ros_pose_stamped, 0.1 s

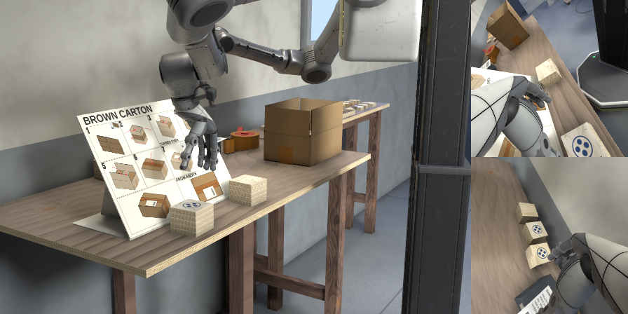R 604 -341 193, -18 -7 -98, 95 25 -19, 93, tips 10 -3 134, 25 105 136, 6 106 136, -12 106 131. L 439 190 144, 8 21 -97, 25 94 23, 93, tips 10 4 134, 25 -105 136, 6 -106 135, -12 -106 131. Base. Camera 62 1472 485, 21 -95 -24, -98 -22 0
right_pose: {position: {x: 0.6042, y: -0.3408, z: 0.1930}, orientation: {x: -0.609, y: -0.788, z: 0.082, w: 0.051}}
right_gripper: {position: 0.0927}
right_thumb: {thumb_x: 0.0098, thumb_y: -0.0034, thumb_z: 0.1335}
right_index: {index_x: 0.0247, index_y: 0.1053, index_z: 0.1357}
right_middle: {middle_x: 0.0064, middle_y: 0.1058, middle_z: 0.1355}
right_ring: {ring_x: -0.0117, ring_y: 0.1057, ring_z: 0.1311}
left_pose: {position: {x: 0.4392, y: 0.1897, z: 0.1443}, orientation: {x: 0.128, y: 0.985, z: 0.111, w: 0.028}}
left_gripper: {position: 0.0932}
left_thumb: {thumb_x: 0.0097, thumb_y: 0.0039, thumb_z: 0.1337}
left_index: {index_x: 0.0247, index_y: -0.1055, index_z: 0.1357}
left_middle: {middle_x: 0.0062, middle_y: -0.1055, middle_z: 0.1351}
left_ring: {ring_x: -0.0117, ring_y: -0.1062, ring_z: 0.1315}
base: {forward: 0.0000, left: 0.0000, turn_left: 0.000}

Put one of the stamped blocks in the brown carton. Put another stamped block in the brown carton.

right_pose: {position: {x: 0.6307, y: -0.3314, z: 0.1760}, orientation: {x: -0.668, y: -0.737, z: 0.081, w: 0.061}}
right_gripper: {position: 0.0926}
right_thumb: {thumb_x: 0.0099, thumb_y: -0.0033, thumb_z: 0.1336}
right_middle: {middle_x: 0.0063, middle_y: 0.1060, middle_z: 0.1355}
right_ring: {ring_x: -0.0117, ring_y: 0.1059, ring_z: 0.1311}
left_pose: {position: {x: 0.4381, y: 0.2277, z: 0.1236}, orientation: {x: 0.150, y: 0.980, z: 0.126, w: 0.024}}
left_gripper: {position: 0.0930}
left_thumb: {thumb_x: 0.0102, thumb_y: 0.0038, thumb_z: 0.1337}
left_middle: {middle_x: 0.0062, middle_y: -0.1057, middle_z: 0.1351}
left_ring: {ring_x: -0.0117, ring_y: -0.1064, ring_z: 0.1315}
